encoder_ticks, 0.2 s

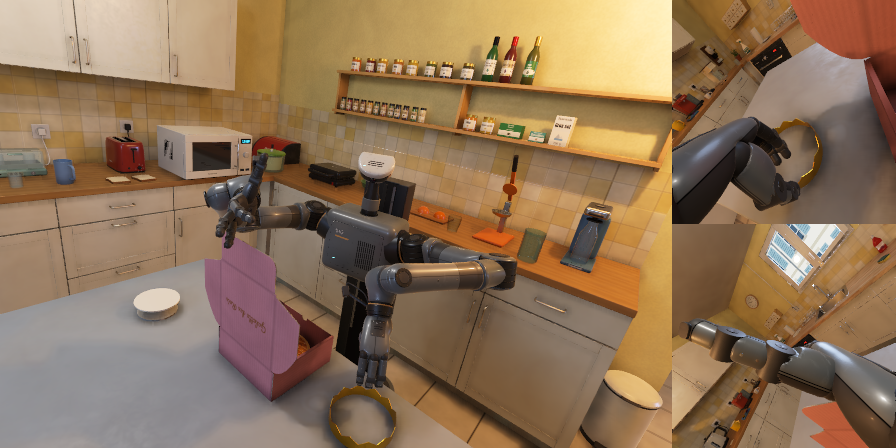R joints 82 42 -39 68 -83 34 -106, 684 68 427, 6 100 -3, 100 -6 -3, 96, tips 122 5 51, 28 100 124, 6 153 101, -21 137 105. L joints 77 90 -66 110 -110 77 -112, 558 288 71, 0 1 -100, -89 -46 0, 34, tips 17 -22 124, 26 -72 125, 6 -72 125, -15 -72 121. Torso joints 520. Base. Camera 1199 519 677, -82 -46 -34, -53 84 13
2984,2526,1608,2823,1099,2438,837,96,122,5,51,28,100,124,6,153,101,-21,137,105,2925,3071,1292,3294,792,2923,778,34,17,-22,124,26,-72,125,6,-72,125,-15,-72,121,520,0,0,2048

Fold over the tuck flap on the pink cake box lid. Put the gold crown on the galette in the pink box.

2984,2526,1608,2822,1099,2438,837,96,122,5,51,29,100,124,6,153,101,-21,138,104,2905,3059,1282,3299,767,2906,800,34,17,-22,124,26,-71,125,6,-72,125,-15,-72,121,520,0,0,2048
